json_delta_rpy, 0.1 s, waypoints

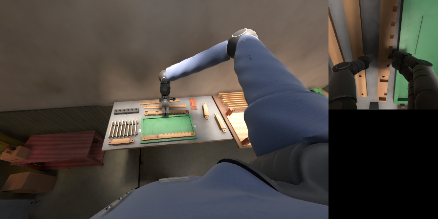R 743 -200 45, 0 -1 -100, -97 24 0, 50, tips 0 -37 177, 15 35 178, -15 35 178. Base. Head -15 50. Camera 133 -27 837, 61 -16 -78, -26 -97 0

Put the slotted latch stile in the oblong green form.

{"arm": {"position": {"x": 7.8, "y": -0.6, "z": -9.1}, "rotation": {"roll": 0.0, "pitch": -0.1, "yaw": 0.0}, "thumb": {"thumb_x": 0.0, "thumb_y": -0.3, "thumb_z": 0.1}, "index": {"index_x": 0.0, "index_y": 0.3, "index_z": 0.1}, "middle": {"middle_x": 0.0, "middle_y": 0.3, "middle_z": 0.1}}, "base": {"forward": 0.0, "left": 0.8, "turn_left": 0.0}, "head": {"pan": 0.4, "tilt": 0.1}}
